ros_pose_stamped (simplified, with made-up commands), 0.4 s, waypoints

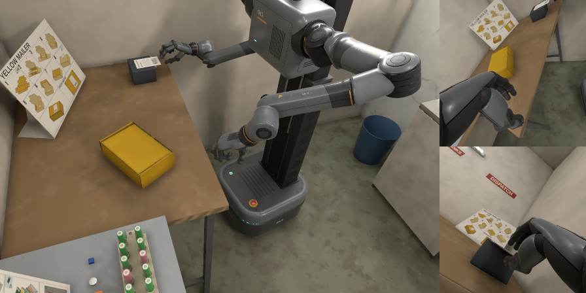R 366 -458 881, 86 -11 -50, 50 -7 87, 24, tips 17 27 123, 25 67 124, 6 67 124, -13 40 67. L 446 281 938, -5 5 -100, -65 76 7, 45, tips 17 -16 123, 26 -77 124, 6 -77 124, -13 -40 66. Base. Camera 866 867 1743, -37 -58 -72, -87 49 5
right_pose: {position: {x: 0.3655, y: -0.4583, z: 0.8807}, orientation: {x: 0.654, y: 0.569, z: 0.331, w: 0.374}}
right_gripper: {position: 0.0236}
right_thumb: {thumb_x: 0.0170, thumb_y: 0.0270, thumb_z: 0.1232}
right_index: {index_x: 0.0254, index_y: 0.0673, index_z: 0.1242}
right_middle: {middle_x: 0.0056, middle_y: 0.0669, middle_z: 0.1242}
right_ring: {ring_x: -0.0131, ring_y: 0.0403, ring_z: 0.0665}
left_pose: {position: {x: 0.4461, y: 0.2807, z: 0.9383}, orientation: {x: 0.347, y: -0.937, z: -0.030, w: 0.015}}
left_gripper: {position: 0.0445}
left_thumb: {thumb_x: 0.0172, thumb_y: -0.0163, thumb_z: 0.1233}
left_index: {index_x: 0.0263, index_y: -0.0772, index_z: 0.1242}
left_middle: {middle_x: 0.0056, middle_y: -0.0774, middle_z: 0.1244}
left_ring: {ring_x: -0.0131, ring_y: -0.0399, ring_z: 0.0663}
base: {forward: 0.0000, left: 0.0000, turn_left: 0.000}

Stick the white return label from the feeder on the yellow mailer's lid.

right_pose: {position: {x: 0.3969, y: -0.4622, z: 0.8802}, orientation: {x: 0.655, y: 0.568, z: 0.330, w: 0.373}}
right_gripper: {position: 0.0238}
right_thumb: {thumb_x: 0.0171, thumb_y: 0.0268, thumb_z: 0.1232}
right_index: {index_x: 0.0252, index_y: 0.0673, index_z: 0.1242}
right_middle: {middle_x: 0.0056, middle_y: 0.0671, middle_z: 0.1241}
right_ring: {ring_x: -0.0131, ring_y: 0.0403, ring_z: 0.0666}
left_pose: {position: {x: 0.4451, y: 0.2812, z: 0.9386}, orientation: {x: 0.347, y: -0.937, z: -0.029, w: 0.015}}
left_gripper: {position: 0.0443}
left_thumb: {thumb_x: 0.0173, thumb_y: -0.0162, thumb_z: 0.1233}
left_index: {index_x: 0.0262, index_y: -0.0773, index_z: 0.1242}
left_ring: {ring_x: -0.0132, ring_y: -0.0398, ring_z: 0.0663}
